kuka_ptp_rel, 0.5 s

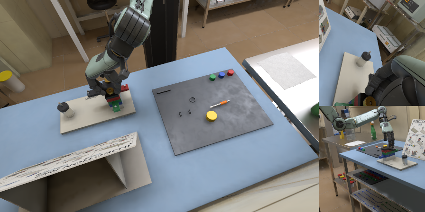R joints -11 21 82 -38 -104 87, 620 -20 135, -1 1 -100, 8 -100 -1, 30, tips 19 31 149, 31 80 150, 8 80 150, -13 50 72. Torso joints 839. Base. Camera 936 246 600, -51 -14 -85, -20 98 -4

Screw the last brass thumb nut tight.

PTP_REL {A1 5.13, A2 -11.25, A3 15.79, A4 11.60, A5 21.54, A6 -40.16}
GRIP(29.0)
SET_thumb({thumb_x -0.1, thumb_y 1.2, thumb_z 0.0})
SET_index({index_x 0.1, index_y -1.0, index_z 0.0})
SET_ring({ring_x 0.0, ring_y -1.2, ring_z 5.3})
